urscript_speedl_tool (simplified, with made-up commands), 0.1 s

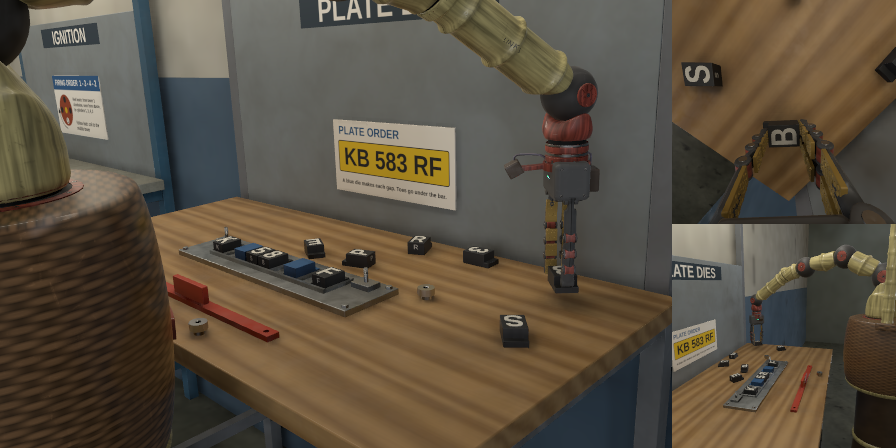R 345 381 1025, 0 100 0, 9 0 100, 47. Base. Camera 440, -2 27 96, 100 6 0

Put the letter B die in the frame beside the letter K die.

speedl(in_tool([0.202, 0.109, -0.091, 0.02, 0.00, -0.94]), a=5)
rq_move(181)
set_base([0.000, 0.000, 0.00])
